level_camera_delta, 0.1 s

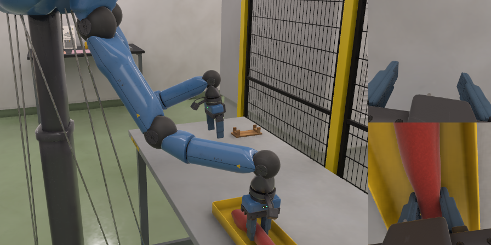R 203 663 978, -3 100 9, 95 0 31, 32. L 129 577 1589, 9 100 3, 30 0 -96, 94. Base. Camera 687, 0 32 95, 100 1 0

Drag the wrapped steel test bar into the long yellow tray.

R498503501500500500519 L500500500 B500500500
